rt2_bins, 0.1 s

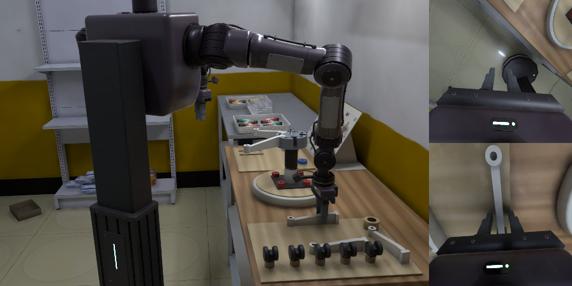R 323 -464 33, 0 0 -100, 86 52 0, 35. L 520 104 279, 0 0 -100, -44 -90 0, 25. Base. Camera -927 -746 693, 84 46 -30, 47 -88 -3

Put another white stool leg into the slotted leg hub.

0 128 127 126 128 128 128 173 128 128 128 128 128 128 198 128 128 128
